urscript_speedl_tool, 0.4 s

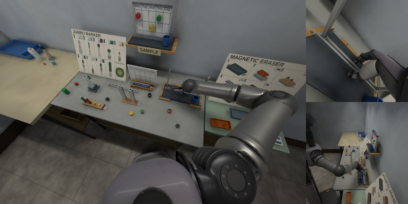R 205 583 439, -1 100 1, 32 0 95, 26, tips 12 20 105, 20 58 105, 5 59 105, -8 34 54. Base. Head -12 59. Camera 1412, 0 86 52, 100 0 0

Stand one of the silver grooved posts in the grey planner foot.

speedl(in_tool([0.001, 0.001, -0.026, 0.00, 0.00, 0.00]), a=5)
rq_move(173)
set_thumb([0.000, 0.000, 0.000])
set_index([0.000, 0.000, 0.000])
set_middle([0.000, 0.000, 0.000])
set_ring([0.000, 0.000, 0.000])
set_base([0.000, 0.000, 0.000])
set_head([0.00, 0.00])
